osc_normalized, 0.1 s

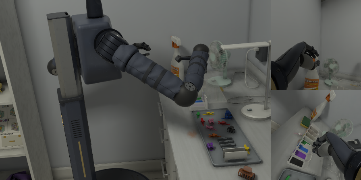R 507 -64 128, 9 2 -100, 31 95 5, 0, tips 15 41 125, 24 53 126, 6 55 125, -10 42 56, -22 42 51. L 354 242 231, 89 -43 -13, -32 -40 -86, 15, tips 15 -32 124, 21 -62 125, 4 -62 125, -13 -62 121, -28 -64 109. Base. Camera -164 -1438 753, 23 89 -39, 96 -28 -8

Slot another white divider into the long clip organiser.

[0.013, 0.068, -0.032, 0.000, 0.000, 0.000, 0.99, 0.000, 0.000, 0.000, 0.000, 0.000, 0.000, 0.000, 0.000, 0.000, 0.000, 0.000, 0.000, 0.000, 0.000, 0.000, 0.000, 0.000, 0.000, 0.000, 0.000, 0.000, 0.69, 0.000, 0.000, 0.000, 0.000, 0.000, 0.000, 0.000, 0.000, 0.000, 0.000, 0.000, 0.000, 0.000, 0.000, 0.000, 0.000, 0.000, 0.000]
